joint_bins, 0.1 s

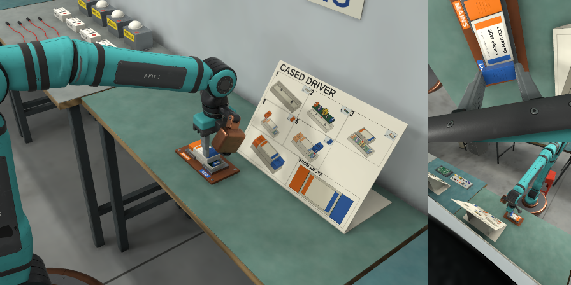R joints 29 -1 110 1 71 87, 562 -280 72, 0 1 -100, 90 -44 0, 45. Camera -336 -790 823, 71 40 -58, 50 -86 1

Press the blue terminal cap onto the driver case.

128 129 129 127 127 126 81
